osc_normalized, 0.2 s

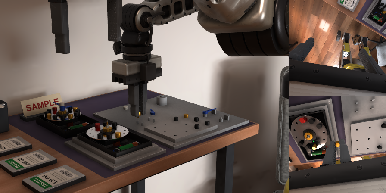R 417 -18 927, -1 -1 -100, -19 -98 1, 11. L 298 271 1142, 0 0 -100, 0 -100 0, 110. Base. Camera -190 824 1266, 55 -79 -28, -82 -57 -1

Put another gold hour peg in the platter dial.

[0.115, 0.105, -0.018, 0.009, -0.008, -0.066, 0.85, 0.000, 0.000, 0.000, 0.000, 0.000, 0.000, -1.00, 0.000, 0.000, 0.000]
